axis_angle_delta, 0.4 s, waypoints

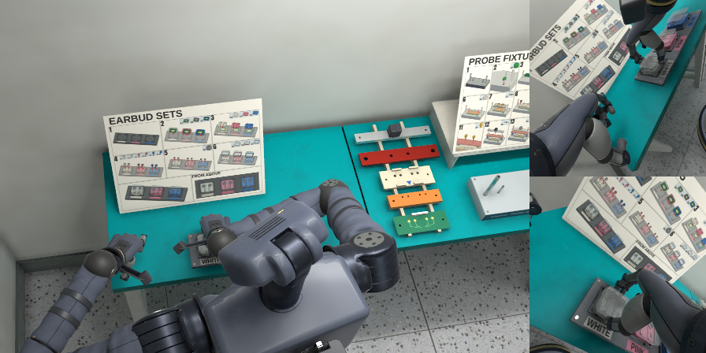R 402 9 43, -2 0 -100, 98 -20 -2, 46, tips 15 14 124, 24 75 125, 7 75 125, -10 43 56, -22 42 51. L 400 215 77, 0 0 -100, -74 67 0, 32, tips 16 -14 108, 16 -79 109, 6 -43 74, -10 -40 66, -21 -39 60. Base. Camera -299 273 1659, 44 -26 -86, -39 -92 7

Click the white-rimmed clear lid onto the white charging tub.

right position: 0.0 0.0 0.2; rotation: 0.59 0.03 0.81 0.1; gripper: 3.1; thumb: 0.2 3.0 -0.7; index: -0.2 -1.5 -0.3; middle: -0.1 -1.5 -0.4; ring: 0.0 0.0 0.0; little: 0.1 -0.1 0.1
left position: 0.0 0.0 0.0; gripper: 3.2; thumb: 0.0 0.0 0.0; index: 0.0 0.0 0.0; middle: 0.0 0.0 0.0; ring: 0.0 0.0 0.0; little: 0.0 0.0 0.0
